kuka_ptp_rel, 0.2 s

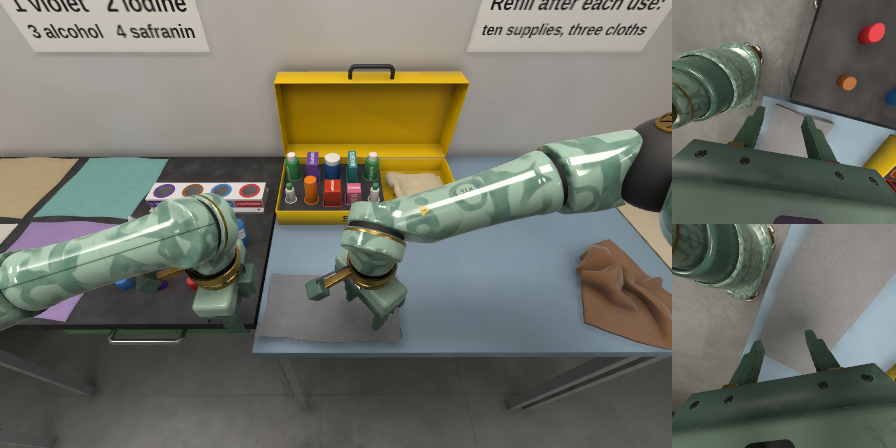R joints 94 19 -113 111 -123 81 -57, 363 -51 72, 0 0 -100, 78 62 -1, 58. L joints 57 42 -69 125 108 -125 32, 352 161 95, 0 0 -100, 100 5 0, 52. Torso joints 380. Base. Head 0 49. Camera 130 0 564, 66 0 -75, 0 -100 0

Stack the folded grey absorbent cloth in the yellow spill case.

R: PTP_REL {A1 0.69, A2 -1.96, A3 -0.46, A4 -2.15, A5 1.74, A6 -0.85, A7 -7.11}
L: PTP_REL {A1 0.55, A2 1.24, A3 0.59, A4 0.11, A5 0.94, A6 0.25, A7 -0.25}
